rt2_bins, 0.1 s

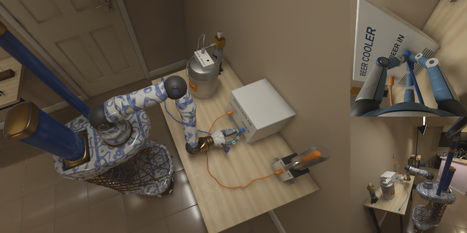R 638 -206 902, 99 -2 -13, -13 1 -99, 5, tips 0 -9 145, 7 6 146, -9 10 147. Base. Camera 297 -464 1760, 7 49 -87, 93 -34 -11

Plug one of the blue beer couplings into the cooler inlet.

0 123 128 128 128 128 128 255 128 128 128 128 128 128 128 128 128 128 128 128
